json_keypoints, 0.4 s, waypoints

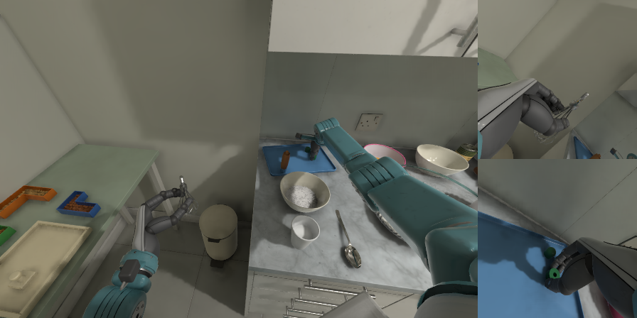R 592 -579 21, 0 0 -100, 66 -75 0, 21, tips 15 27 125, 21 62 126, 4 64 125. L 424 -13 197, 40 -92 0, -92 -40 -5, 17, tips 15 -29 124, 21 -59 125, 4 -63 125. Base. Head -22 41. Camera 117 -32 558, 70 -28 -66, -37 -93 0
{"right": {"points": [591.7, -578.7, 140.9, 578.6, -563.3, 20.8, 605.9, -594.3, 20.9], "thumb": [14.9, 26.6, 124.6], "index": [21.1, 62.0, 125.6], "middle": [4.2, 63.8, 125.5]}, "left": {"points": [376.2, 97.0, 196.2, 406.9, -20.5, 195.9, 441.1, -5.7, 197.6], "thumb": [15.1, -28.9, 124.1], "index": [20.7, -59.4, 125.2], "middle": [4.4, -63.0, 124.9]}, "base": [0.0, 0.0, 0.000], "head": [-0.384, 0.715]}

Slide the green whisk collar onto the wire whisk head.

{"right": {"points": [591.7, -578.7, 140.6, 584.2, -569.8, 20.5, 600.1, -587.9, 20.6], "thumb": [16.0, 36.7, 122.6], "index": [21.2, 58.4, 124.5], "middle": [4.1, 60.2, 124.4]}, "left": {"points": [376.2, 96.9, 196.2, 413.9, -17.5, 196.3, 434.2, -8.7, 197.3], "thumb": [15.9, -53.0, 116.0], "index": [19.9, -44.8, 119.5], "middle": [4.8, -51.3, 119.3]}, "head": [-0.382, 0.715]}
